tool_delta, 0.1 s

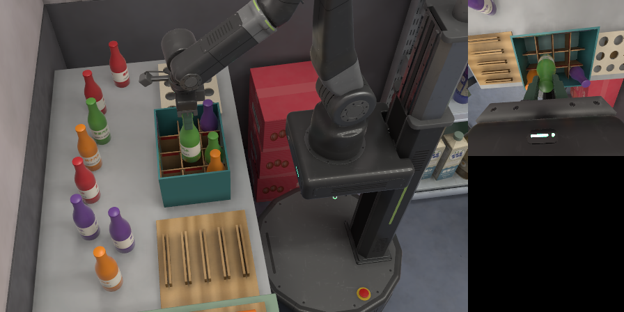R -119 1001 878, -1 100 0, -14 0 99, 27. Base. Camera 1238, 0 79 61, 100 0 0

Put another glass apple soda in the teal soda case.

R499500528500500500473 B500500500
